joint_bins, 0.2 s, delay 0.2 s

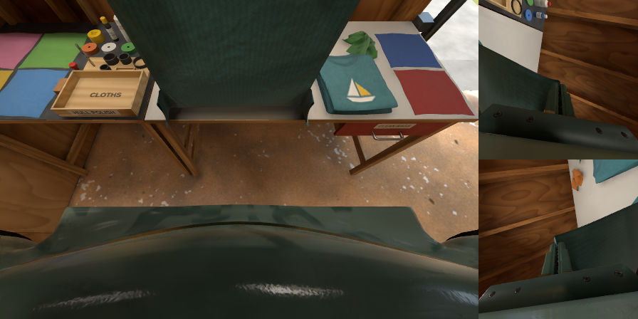R joints 85 41 -35 130 99 -141 18, 490 -222 1366, 92 0 -39, -39 1 -92, 3. L joints 79 42 -27 131 98 -140 13, 488 247 1364, 93 -1 -38, 38 1 93, 3. Torso joints 386. Base. Head 0 66. Camera 110 0 1400, 41 0 -91, 0 -100 0

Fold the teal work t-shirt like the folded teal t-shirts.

142 130 125 125 139 127 131 4 147 134 118 125 137 132 132 7 128 128 128 128 128 128
